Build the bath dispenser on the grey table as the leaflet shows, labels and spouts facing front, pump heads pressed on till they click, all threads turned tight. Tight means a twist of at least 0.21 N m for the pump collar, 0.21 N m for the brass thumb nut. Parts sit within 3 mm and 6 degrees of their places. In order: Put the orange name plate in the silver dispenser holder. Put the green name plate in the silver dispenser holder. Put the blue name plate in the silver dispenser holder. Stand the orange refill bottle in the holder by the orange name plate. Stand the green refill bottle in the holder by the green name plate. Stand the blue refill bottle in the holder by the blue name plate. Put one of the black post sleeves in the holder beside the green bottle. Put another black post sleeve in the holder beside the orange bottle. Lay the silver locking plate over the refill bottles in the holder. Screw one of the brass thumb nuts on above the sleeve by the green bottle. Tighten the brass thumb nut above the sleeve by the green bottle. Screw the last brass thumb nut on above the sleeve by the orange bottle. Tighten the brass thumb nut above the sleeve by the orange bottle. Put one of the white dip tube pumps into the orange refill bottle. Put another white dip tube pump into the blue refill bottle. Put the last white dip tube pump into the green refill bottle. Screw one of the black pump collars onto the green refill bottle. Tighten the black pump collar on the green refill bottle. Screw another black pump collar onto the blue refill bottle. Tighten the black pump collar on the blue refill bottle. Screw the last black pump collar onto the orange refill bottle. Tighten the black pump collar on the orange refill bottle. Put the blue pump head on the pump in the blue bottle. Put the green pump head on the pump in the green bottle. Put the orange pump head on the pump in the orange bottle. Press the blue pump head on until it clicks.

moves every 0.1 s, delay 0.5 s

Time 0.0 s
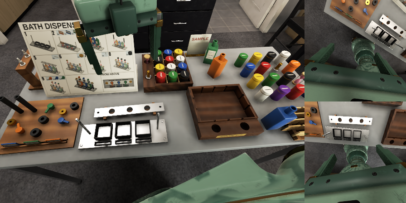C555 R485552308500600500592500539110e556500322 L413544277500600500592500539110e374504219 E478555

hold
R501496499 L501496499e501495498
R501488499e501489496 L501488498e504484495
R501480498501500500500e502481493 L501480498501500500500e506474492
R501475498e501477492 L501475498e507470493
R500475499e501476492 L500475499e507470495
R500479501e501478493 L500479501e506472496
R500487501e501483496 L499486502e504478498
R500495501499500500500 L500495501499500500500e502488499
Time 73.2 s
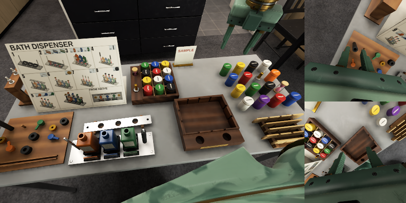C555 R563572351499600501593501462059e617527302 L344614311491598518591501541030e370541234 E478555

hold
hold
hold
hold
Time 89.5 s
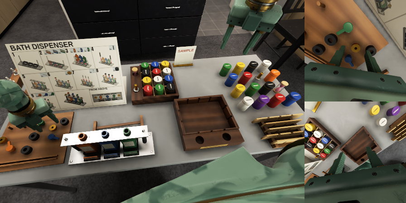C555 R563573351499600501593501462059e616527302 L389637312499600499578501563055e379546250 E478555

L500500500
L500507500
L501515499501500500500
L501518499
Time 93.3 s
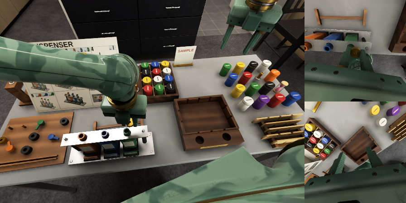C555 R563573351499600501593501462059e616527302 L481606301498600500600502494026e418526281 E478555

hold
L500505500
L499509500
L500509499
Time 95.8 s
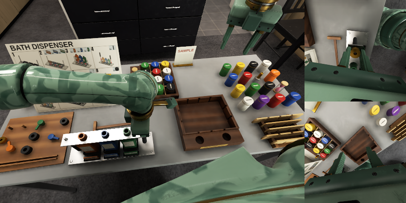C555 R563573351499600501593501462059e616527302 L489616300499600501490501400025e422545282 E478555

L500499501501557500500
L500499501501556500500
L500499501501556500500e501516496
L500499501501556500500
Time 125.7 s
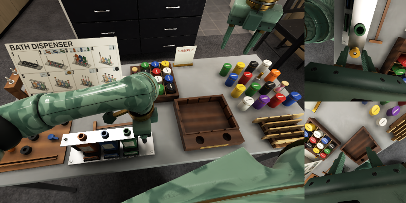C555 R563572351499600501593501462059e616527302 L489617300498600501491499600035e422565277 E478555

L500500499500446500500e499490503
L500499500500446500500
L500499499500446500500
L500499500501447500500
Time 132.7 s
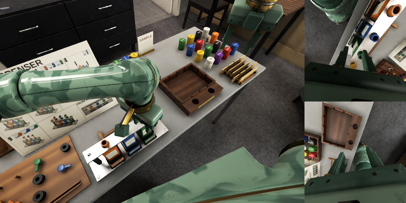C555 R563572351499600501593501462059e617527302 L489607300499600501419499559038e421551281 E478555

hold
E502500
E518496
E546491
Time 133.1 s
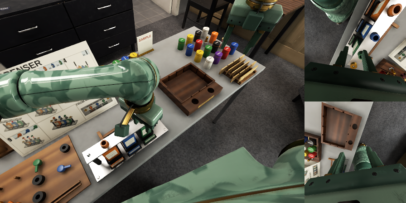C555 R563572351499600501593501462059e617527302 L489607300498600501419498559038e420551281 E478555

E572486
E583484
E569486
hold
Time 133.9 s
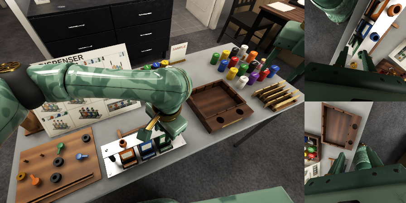C552 R593573328499600501579501438059e631528265 L508608299499600501439498579038e437552300 E494552

hold
hold
L488494499500490500500
L474489498500479500500
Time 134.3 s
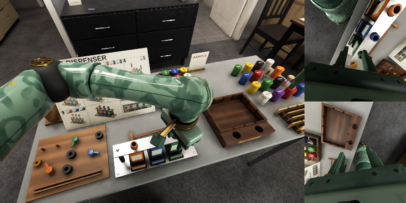C551 R603574317499600501572501430059e634529251 L515609298499600501447498585038e444553306 E500551

L457490497500466500500
L444496497500455500500
L437501497500449500500
L436504496500447501500
L436506496500447501500
L436508496499447501500e438495475
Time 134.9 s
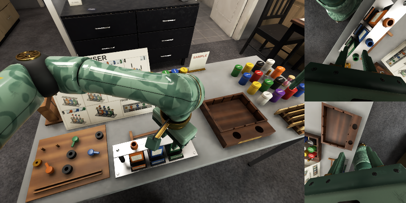C551 R603574317499600501572501430059e634529251 L508606297499600501431498573038e439550306 E500551

L435509496499447500500e436499466
L435511496500447500500e438500459
L436512495500448501500e444501454
L436513495500448501500
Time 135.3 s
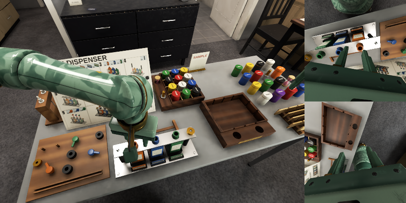C551 R603574317499600501572501430059e634529251 L483607295499600502400499508038e416542304 E500551

L436514496500447501500
L436515497500447501500
L436516497500447501500
L436518497500447500500
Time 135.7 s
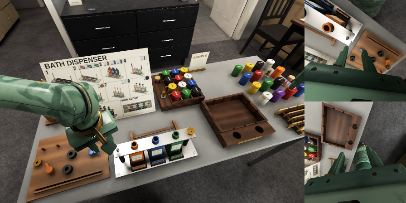C551 R603574317499600501572501430059e634529251 L456611294499600502422500437038e389541290 E500551

L436520496500448500500
L436522496500449500500
L439525497500451500500
L444527498500454501500
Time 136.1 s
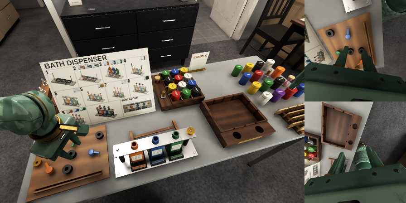C551 R603574317499600501572501430059e634529251 L430617292498600501487501401038e369542266 E500551

L458528498500466501500
L473526499501479501500
L487516499501490500500
hold
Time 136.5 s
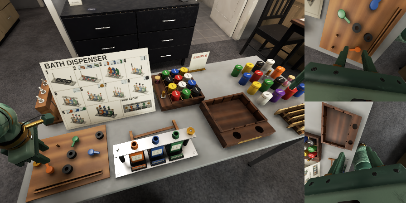C551 R603574317499600501572501430059e634529251 L403626290499600500559500419038e361543241 E500551

hold
hold
hold
L500500500
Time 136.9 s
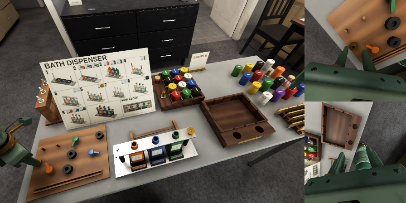C551 R603574317499600501572501430059e634529251 L387637288499600500588501452038e360543235 E500551

L500505500
L499514500
L499519501
L500519500
L500514499
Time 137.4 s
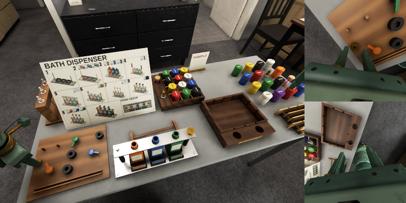C551 R603574317499600501572501430059e634529251 L387637288499600500588501453038e360543234 E500551

hold
hold
hold
hold
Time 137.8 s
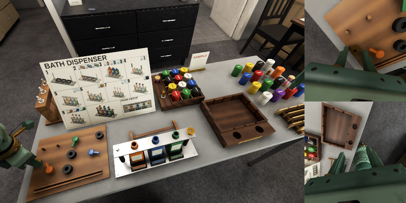C551 R603574317499600501572501430059e634529251 L387643289499600500588501453038e361544237 E500551

hold
L500499501
hold
hold
hold
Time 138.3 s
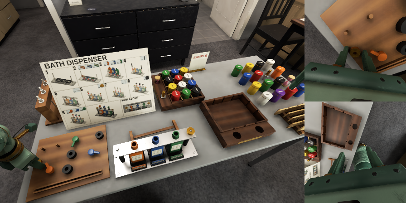C551 R603574317499600501572501430059e634529251 L387646289499600500588501453038e361545239 E500551

L500500500500500500478
hold
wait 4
L503493499500499500500
L508482500500497500500
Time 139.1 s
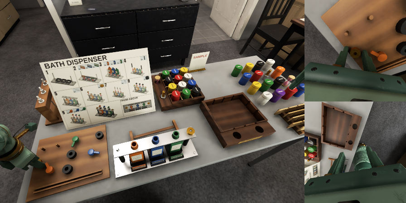C551 R603574317499600501572501430059e634529251 L387646289499600500588501453038e361545240 E500551

L520472500500492500500
L537468501500487500500
L550468502500483500500
L556470502499481500500e505500529
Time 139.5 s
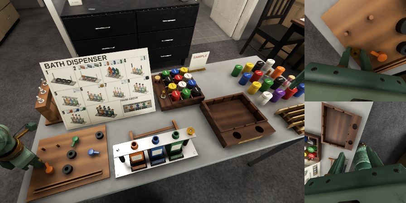C551 R603574317499600501572501430059e634529251 L387646289499600500588501453027e361545240 E500551

L558473501499479499500e509498539
L558475501499479499500
L559478501499479499500
L560479501500478500500
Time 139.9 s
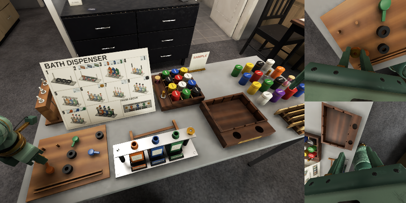C551 R603573317499600501572501430059e634529251 L398634290498600501594502466027e361544238 E500551

L561480501500478500500
L561481502500478499500
L560483502500478499500e547487556
L560485502500478499500
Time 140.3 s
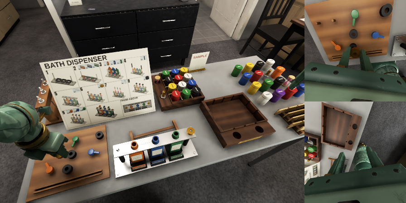C551 R603574317499600501572501430059e634529251 L422623291499600500600501495027e364543253 E500551

L553490501500480500500
L541497501500485499500
L526501500500491499500
L511501500500496499500
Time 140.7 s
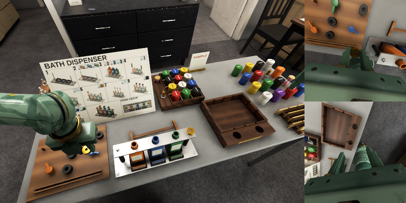C551 R603574317499600501572501430059e634529251 L447615292498600501597502526027e377542278 E500551

hold
hold
hold
hold
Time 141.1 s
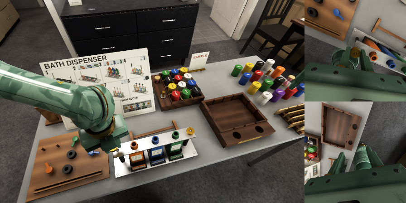C551 R603574317499600501572501430059e634529251 L467612293498600501587502549027e398537296 E500551

L499504501
L498508502500499499500
L498508501
L499506500
L500506500
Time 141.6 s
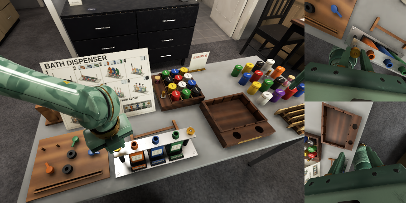C551 R603574317499600501572501430059e634529251 L469612294498600501586501551027e401537298 E500551

L500505500
L500503500
hold
hold
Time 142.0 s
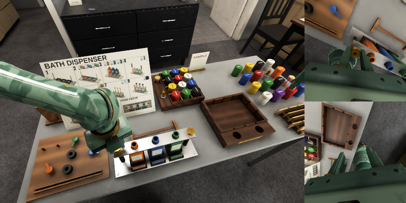C551 R603574317499600501572501430059e634529251 L468615294499600501586501552027e400539297 E500551

L501500500500522500500
L501500500500544500500
L501500500500554500500
L500500500500555500500
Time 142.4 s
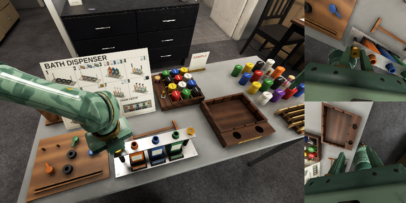C551 R603574317499600501572501430059e634529251 L468617294499600500586501552027e400541297 E500551

L500500500500554499500
L500500500500554500500e497510498
L500500500501554500500
L500500500501554500500
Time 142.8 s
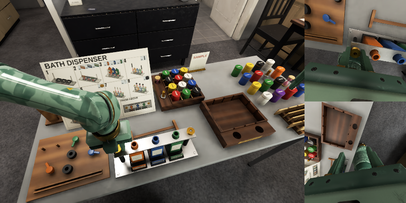C551 R603574317499600501572501430059e634529251 L468617294499600500599501514027e400542297 E500551

L500500500500554500500
L500500501500554500500
L500500501500554500500
L499500501501554500500e497510497
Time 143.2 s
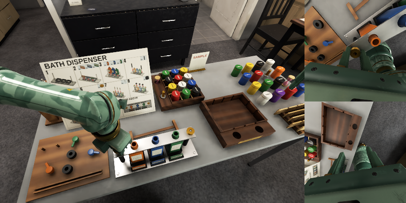C551 R603574317499600501572501430059e634529251 L468617294499600500580501439027e399545296 E500551

L499500501501554500500
L499500501501555500500
L500499502501554500500
L500499502501554500500
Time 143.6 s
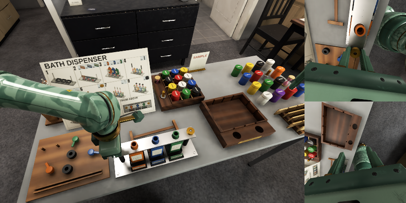C551 R603574317499600501572501430059e634529251 L469617294499600500513500401027e399548296 E500551

L500499502501554500500
L500499502501554500500e498511496
L500499502501554499500
L501500501500554499500
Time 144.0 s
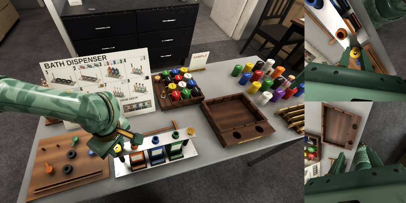C551 R603573317499600501572501430059e634529251 L468617294499600500439500421027e398551295 E500551

L500500500500554500500
L500500500501554499500
L500500501500555499500
L500500501500554500500
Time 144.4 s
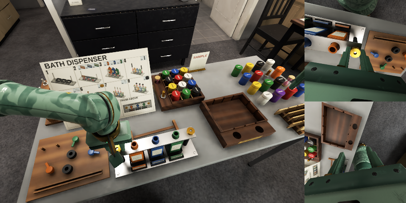C551 R603574317499600501572501430059e634529251 L468617294498600501401498487026e398555294 E500551

L500500501501554500500
L500500501501554499500e499512495
L500500501500554500500
L499499501501551500500
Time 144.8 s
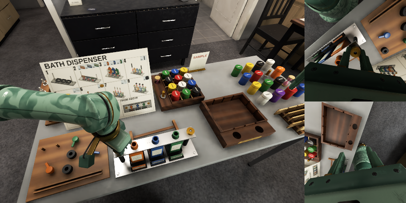C551 R603574317499600501572501430059e634529251 L468617294499600501421499561025e397558292 E500551

L499499502501532499500
L499499502500512500500
L499499502500502500500
hold
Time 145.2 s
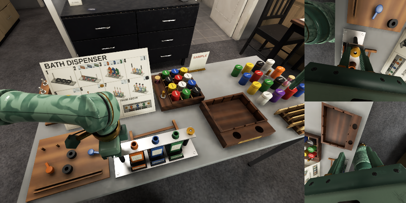C551 R603574317499600501572501430059e634529251 L469617294499600500488499599025e397562291 E500551

hold
L500500500500500500500
hold
hold
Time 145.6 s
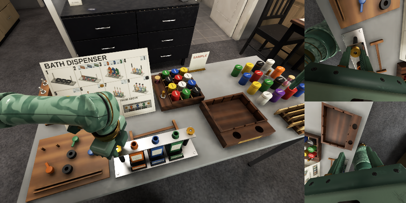C551 R603573317499600501572501430059e634529251 L469617294499600500526500597025e397564291 E500551

hold
L500500500500500500500
hold
hold
hold
L500500500500500500510
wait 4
L500499500500486500500
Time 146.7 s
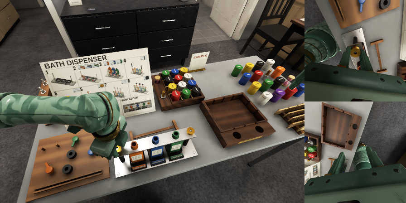C551 R603574317499600501572501430059e634529251 L469617294499600500527500596025e397564290 E500551

L499499501500464500500
L499500501500450500500
L499500500500447500500
L500499500500446500500
L500499500500446500500
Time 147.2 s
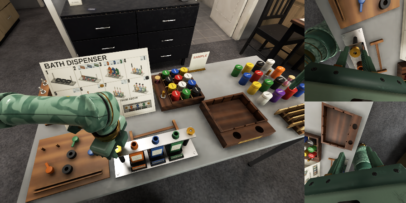C551 R603574317499600501572501430059e634529251 L469617294499600500527500596035e397564290 E500551

L500500499500446500500
L500500499500446500500
L500500499499446500500e501494502
L500499500499446500500
